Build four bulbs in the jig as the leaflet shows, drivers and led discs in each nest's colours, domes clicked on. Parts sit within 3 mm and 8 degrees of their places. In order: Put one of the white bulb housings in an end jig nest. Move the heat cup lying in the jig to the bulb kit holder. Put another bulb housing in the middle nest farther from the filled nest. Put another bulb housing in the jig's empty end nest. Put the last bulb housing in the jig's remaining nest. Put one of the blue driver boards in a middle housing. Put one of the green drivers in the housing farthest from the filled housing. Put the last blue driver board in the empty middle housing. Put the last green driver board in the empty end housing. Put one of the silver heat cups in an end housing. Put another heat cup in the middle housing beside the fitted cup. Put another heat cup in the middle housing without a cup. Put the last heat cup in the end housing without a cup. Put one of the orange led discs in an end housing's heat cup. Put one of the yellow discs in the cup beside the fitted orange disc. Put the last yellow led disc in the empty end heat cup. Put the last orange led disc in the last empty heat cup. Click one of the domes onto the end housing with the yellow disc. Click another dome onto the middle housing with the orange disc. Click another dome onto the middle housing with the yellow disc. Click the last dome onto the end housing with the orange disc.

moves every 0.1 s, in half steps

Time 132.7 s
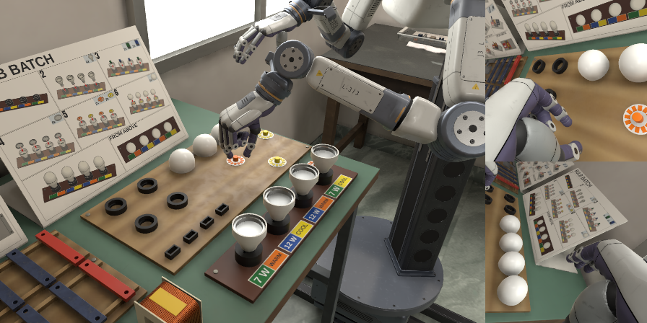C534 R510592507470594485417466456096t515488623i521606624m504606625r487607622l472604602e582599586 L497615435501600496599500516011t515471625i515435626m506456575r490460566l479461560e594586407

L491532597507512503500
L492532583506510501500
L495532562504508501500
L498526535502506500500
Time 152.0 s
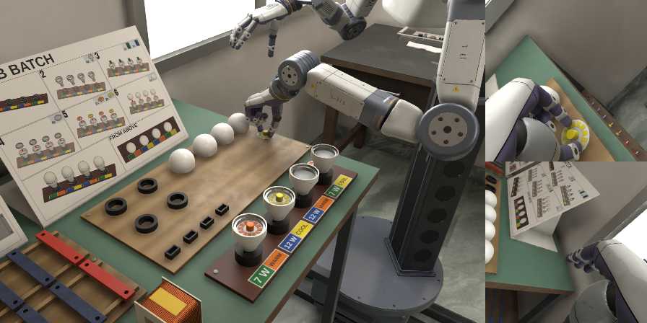C534 R507592536470594485417466456096t515488623i521606624m504606625r487607622l472604602e589592611 L514628483500600500568500427009t515470624i515436626m506457574r490460566l478461559e592590412

Lt500495500i500507500
Lt500501500i501507500
Lt500501500i501507500
Li501508499
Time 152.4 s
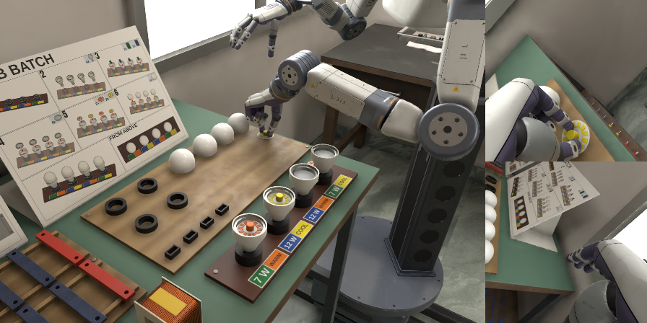C534 R507592536470594485417466456096t515488623i521606624m504606625r487607622l472604602e589592611 L514628483500600500568500427004t515469625i516443627m506457574r490460566l478461559e592590412

Lt501495499i501506498
Lt501491498i501506497m500500497r500500497l501499498
Lt501490498i501504498
Li501506498m500500497r500500497l501500497
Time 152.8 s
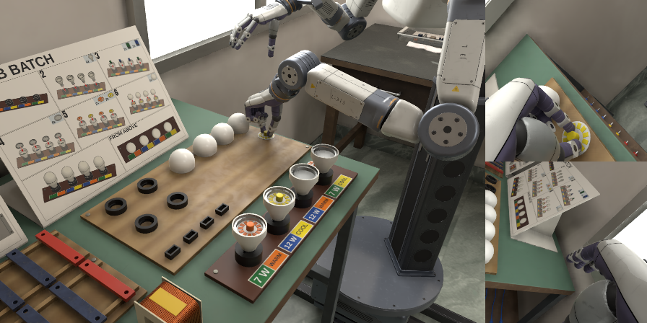C534 R507592536470594485417466456096t515488623i521606624m504606625r487607622l472604602e589592611 L514628483500600500568500427003t515468625i516445626m506457572r490460564l479461558e592590412

L500502500m500500497r500500497l500500498
Lm500500497r500500497l500500498
hold
Li501507498m500500497r500499498l500499498
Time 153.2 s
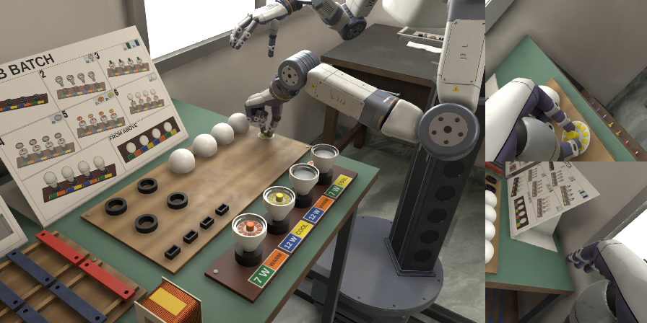C534 R507592536470594485417466456096t515488623i521606624m504606625r487607622l472604602e589592611 L514628483500600500568500427002t515468625i516445626m506457569r490460561l479461555e592590412

L502490498
L503470495
L511446482500502500500m500499499r499499499
L525432457
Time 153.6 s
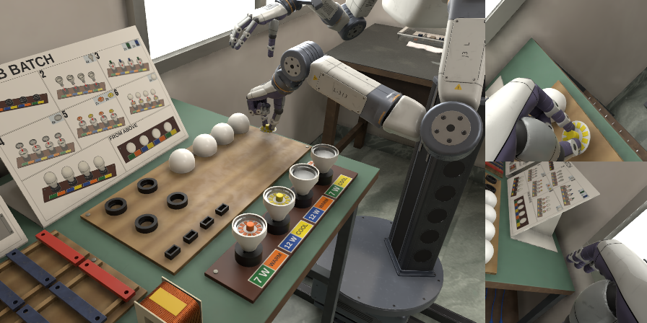C534 R507592536470594485417466456096t515488623i521606624m504606625r487607622l472604602e589592611 L516621480500600500568500426003t515468625i516444626m507456566r490459559l479460554e591588410

L539434432
L548446418500502500500e551440422
L553456409e564424417
L554462407502502498500e570406416
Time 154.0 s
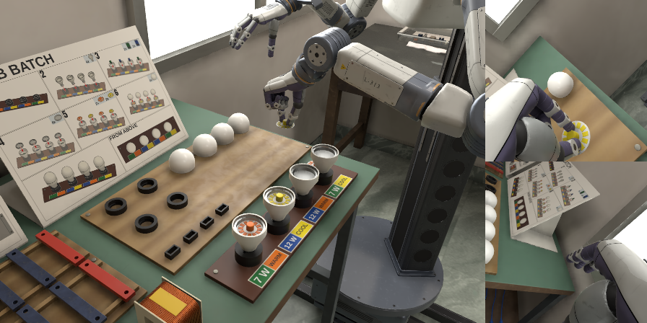C534 R507592535470594484417466456096t515488623i521606624m504606625r487607622l472604602e589592611 L524611466499600500567501426003t515467625i516444626m507456566r490459559l478460554e601576395

L554466407502502498500e571388418
L554470413e577398440
L552472416500504500500e588428470
L552480414e599458497
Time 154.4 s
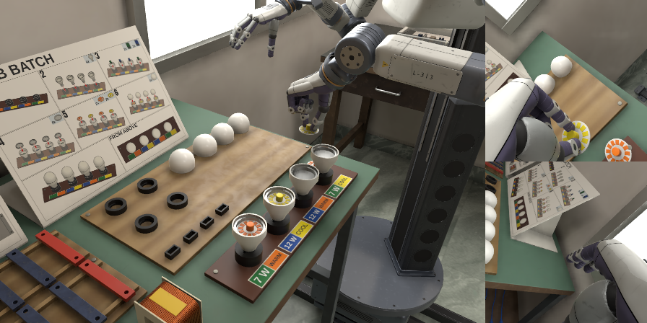C534 R507592535470594484417466456096t515488623i521606624m504606625r487607622l472604602e589592611 L535604448500600501566501425003t515467625i516444626m507456566r490459559l478460554e617557382

L548492418
L535510437
L520520462
L507516482
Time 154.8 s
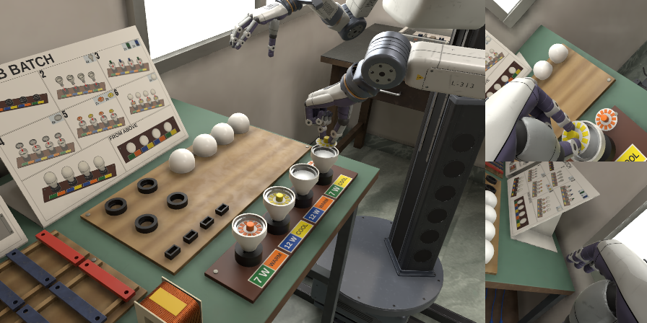C534 R507592536470594485417466456096t515488623i521606624m504606625r487607622l472604602e589592611 L543605435500600501565501424003t515467625i516444626m507456566r490459559l478460554e632554385

hold
hold
hold
L500516502502504500500
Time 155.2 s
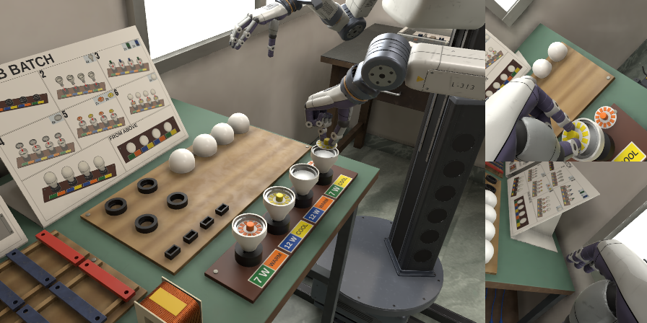C534 R507592536470594485417466456096t515488623i521606624m504606625r487607622l472604602e589592611 L543606435500600501565501424003t515467625i516444626m507456566r490459559l478460554e633554385

L496528503504506499500
L496528503
L498520500
L500518500500502500500
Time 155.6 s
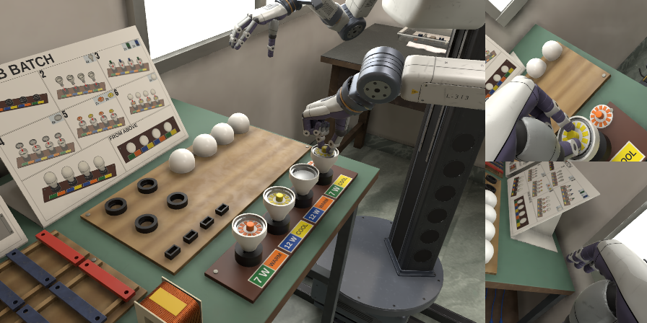C534 R507592535470594485417466456096t515488623i521606624m504606625r487607622l472604602e589592611 L542611435500600503563502422003t515467625i516444626m507456566r490459559l478460554e631555385

L500514500
L500508500
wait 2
L500500500
hold
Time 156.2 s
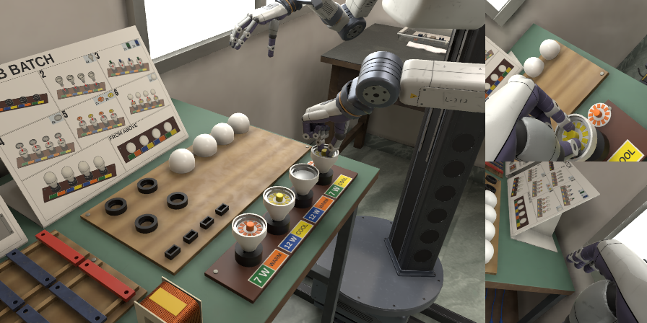C534 R507592536470594485417466456096t515488623i521606624m504606625r487607622l472604602e589592611 L542612435500600503563502422003t515467625i516444626m507456566r490459559l478460554e631556385

Lt500496499i500504499
L500498500t499500500i500501500
Lt500502500i500498500
Lt500505500i499496500
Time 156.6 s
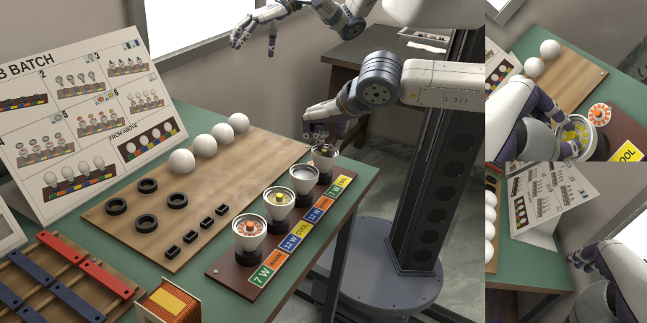C534 R507592536470594485417466456096t515488623i521606624m504606625r487607622l472604602e589592611 L542612435500600503563502422005t514469625i516443627m507456566r490459559l478460554e631556385

Lt501506500i499490499m500500502r500500502l500500501
Li499492499m500501505r500500503l500501503
Lt500499500i499495499r500500503l500501504
Lt500498500i500497500m500501505r500500503l501501504
